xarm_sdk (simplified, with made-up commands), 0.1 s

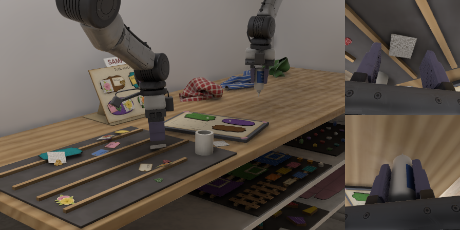R 93 -333 109, 0 0 -100, -92 -39 0, 31. L 120 199 47, -12 4 -99, 63 -77 -10, 62. Base. Camera -656 1204 441, 57 -78 -26, -81 -59 0
right.set_servo_cartesian([93.0, -333.3, 109.3, -180.0, 0.1, -67.0])
right.set_gripper_position(281)
left.set_servo_cartesian([120.4, 198.5, 46.5, -174.0, 3.9, 39.4])
left.set_gripper_position(557)
base.move(0.0, 0.0, 0.0)

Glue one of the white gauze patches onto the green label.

right.set_servo_cartesian([92.9, -333.3, 109.4, -179.9, 0.0, -67.0])
right.set_gripper_position(244)
left.set_servo_cartesian([118.7, 199.1, 40.0, -174.0, 3.8, 39.3])
left.set_gripper_position(503)
base.move(0.0, 0.2, 0.0)
